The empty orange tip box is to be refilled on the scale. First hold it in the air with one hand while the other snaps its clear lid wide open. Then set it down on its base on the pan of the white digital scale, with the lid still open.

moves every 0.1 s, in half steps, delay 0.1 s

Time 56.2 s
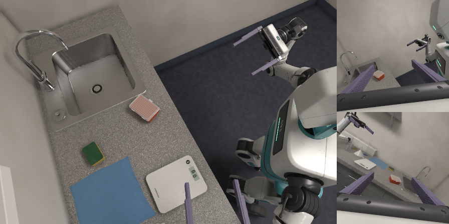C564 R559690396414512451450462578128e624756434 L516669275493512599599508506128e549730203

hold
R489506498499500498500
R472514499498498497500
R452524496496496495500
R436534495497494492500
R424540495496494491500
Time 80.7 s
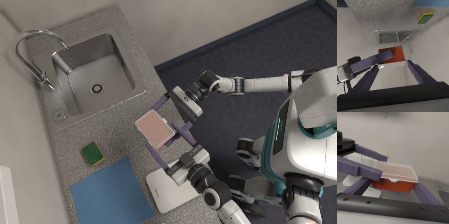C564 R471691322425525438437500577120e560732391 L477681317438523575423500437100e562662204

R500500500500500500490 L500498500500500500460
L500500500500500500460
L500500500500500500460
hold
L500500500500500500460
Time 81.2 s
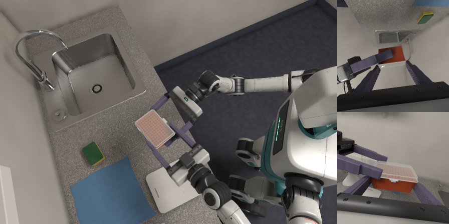C564 R471691322425525438436500577120e560732391 L477681316438522575423500437088e562662204

L500500500500500500490
L500500500500500497490
L499496498506500491490
L499492498512500486500
L496488498519500478500
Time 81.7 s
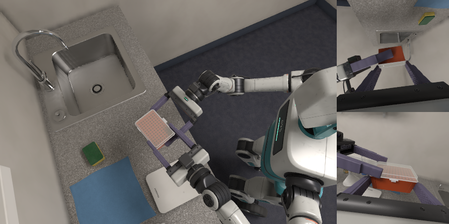C564 R471691322425525438437501577120e560732391 L477680316439523576423505437082e562662204

L495484496524500472500
L494484495524500472500
L494486495522500473500
L494486495522498473500
L492488493522498473500
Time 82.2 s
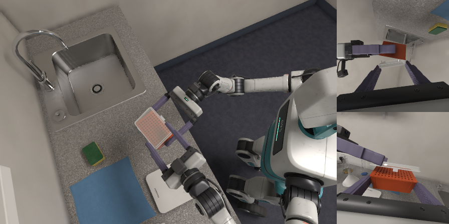C564 R471691322425524438437501577120e560732391 L475677315445522581428538441082e557672201

L492488493524500472500
L490490493524500472500
L490490493522498473500
L491490492522498473500
L491492492524498475500
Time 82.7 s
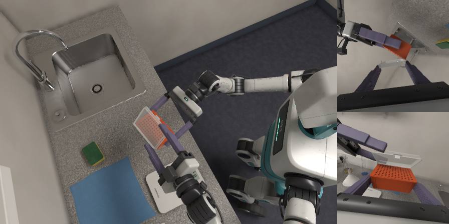C564 R471691322425524438436501577120e560732391 L473674313450518585444568453082e554678200

L488494491525500474500
R500502500500500500500 L488494491524500472500
L488496491522498473500
L488496491522498473500
L488496491524500472500
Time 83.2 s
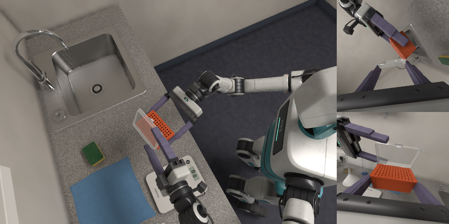C564 R471691322425524438436500577120e561733391 L470673311454512588463587469082e552682199

L487498490524500472500
L490500490522498473500
L488500491522498473500
L488502491524500472500
L488504491524500472500
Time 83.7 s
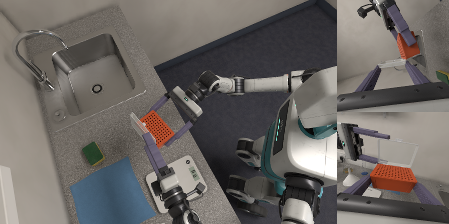C564 R471691322425524438436500577120e561733391 L467673308456503590492599492082e551686199

L490504490522498473500
L490504493522498473500
L490506493524500472500
L488506491524500472500
L491506492522498473500
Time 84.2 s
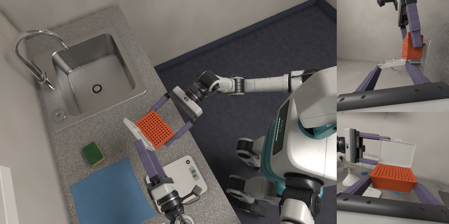C564 R471691322425525438436500577120e561732391 L464674306456496590516598512082e551690198

L494506495516498481500
R500500500500500500505 L495504496510498487510
L496502498505500494508
hold
hold
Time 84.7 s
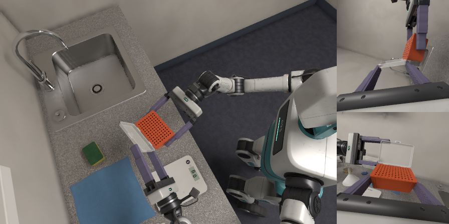C564 R471691321425525438436500577120e560732391 L463676305454492589532591525082e551692198

hold
hold
L503500498
L513502480
L522504459
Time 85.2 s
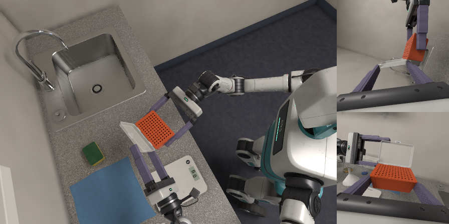C564 R471691322425525438436500577120e560732391 L463675304454492589532591525090e551693197

L532508439
L535508434500500500500
L523506458
L508504487
hold
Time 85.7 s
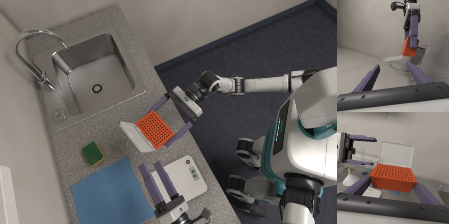C564 R471691322425525438436500577120e560732391 L470677291454491588532591526090e561704191

hold
R505514486 L508500481
R510532470500498500500 L520502463
R515548454500496500500 L530504443
R518560444500496500500 L537508432
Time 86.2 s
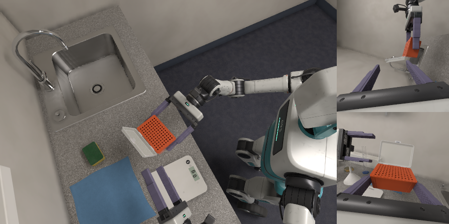C564 R473696317426525438436500576120e561735390 L473677285454491588532591525090e564708190

R521568437498496501500 L537508430
R523572433500494500500 L532506436e542544496
R521572432500494500500 L524504452e529526498
R521572432500494500500e519532486 L518502467e520516500
R523574433500494500500e520528490 L508500484
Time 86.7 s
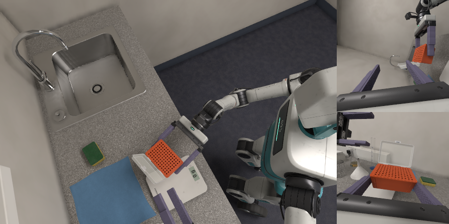C564 R478715299429524434432500573120e567747383 L481679268454491588532591526090e575721189

R522574436500494500500e523532480 L502500496
R519572441500494500500
R515566454
R511556472500498500500
R506546485
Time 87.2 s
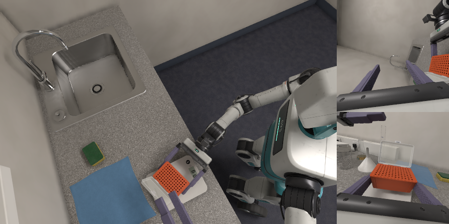C564 R483735283432524431429500571120e573756378 L482679267454491588532591525090e576722189

R502534496
R500526500
hold
R498504501
hold
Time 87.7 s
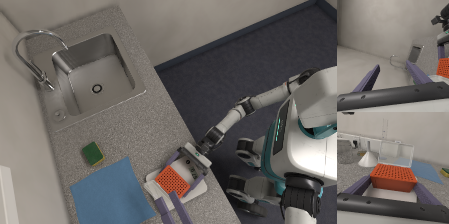C564 R484742282432524431429500570120e576759377 L482679267454491588532591525090e576722189

hold
hold
hold
R500502500500500500510
hold
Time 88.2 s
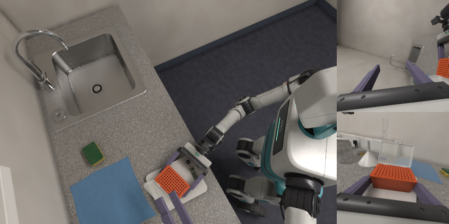C564 R484742282432524431429500570120e576759377 L482679267454491588532591525090e576722189

hold
hold
R509496508
R521490522
R532486533
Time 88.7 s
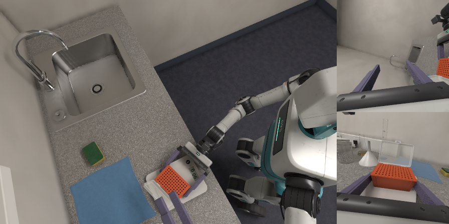C564 R484742283432524431429500570128e577760378 L482679267454491588532591525090e576722189

R542484543
R549478548502500496500
R550466550507500492500
R545454546510498490500
R539450538513498488500
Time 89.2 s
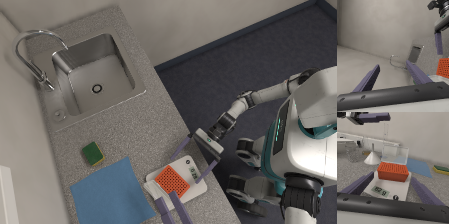C564 R498735296433529432429500570128e581762388 L482679267454491588532591525090e576722189

R530456530515500486500
R521466522512500489500
R514480512505500494500
R506490505
hold
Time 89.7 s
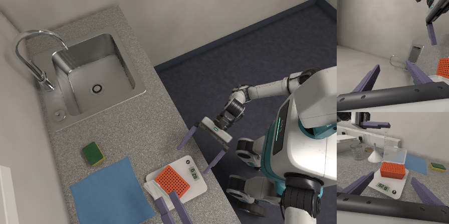C564 R504726303436540435429500570128e573753391 L482679267454491588532591525090e576722189

hold
hold
hold
hold
hold
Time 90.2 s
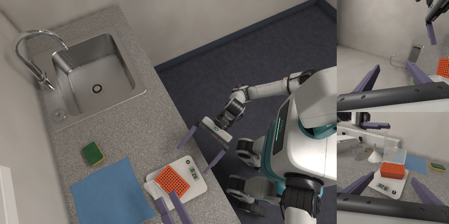C564 R504725303436540435429500570128e573753391 L482679267454491588532591525090e576722189

hold
hold
hold
hold
hold
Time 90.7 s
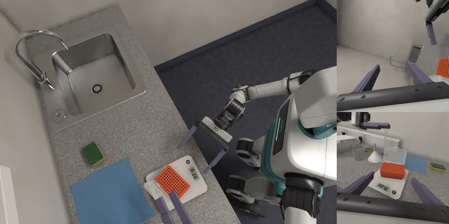C564 R504725303436540435429500570128e573753391 L482679267454491588532591525090e576722189

done
